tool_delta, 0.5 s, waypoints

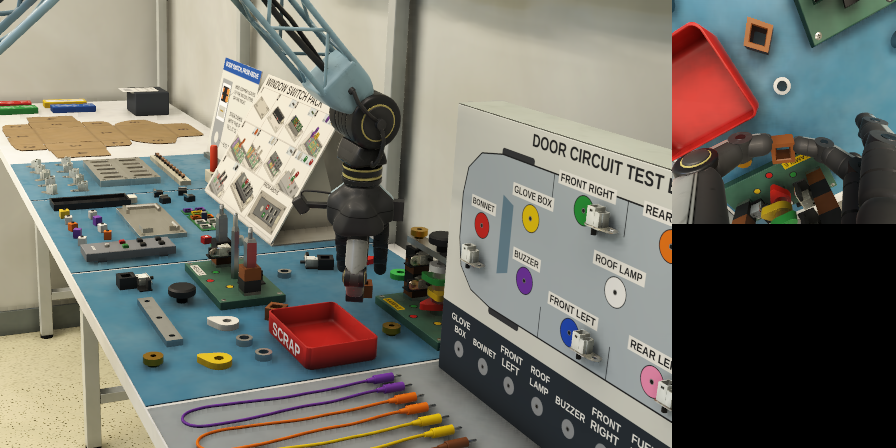R 53 520 1407, 1 100 9, 10 -9 99, 22, tips 0 -26 158, 30 101 174, 0 20 159, -30 101 174. Base. Camera 564, 1 28 96, 100 -4 0

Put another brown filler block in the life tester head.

R603574444503496550486t500514493i500494502m500478488r500497502 B500500500
